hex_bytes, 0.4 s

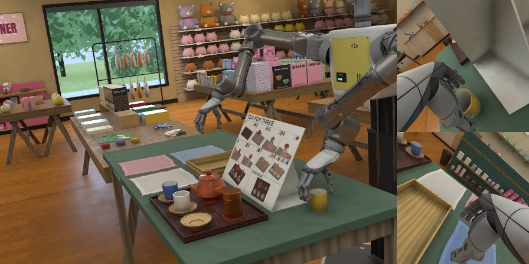R 11 428 1993, 0 100 0, -93 0 -38, 77, tips 11 4 134, 25 97 136, 7 97 136, -11 98 132. L 331 534 1309, 0 100 0, 94 0 34, 83, tips 11 -2 134, 25 -100 136, 6 -101 135, -12 -102 132. Base. Camera 593, -2 21 98, 99 11 0

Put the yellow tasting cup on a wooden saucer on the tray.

8008008008008008004108008008008008008008008008008008008008008008008008008004948077CA7FF8008298008008508007FF842800800800800
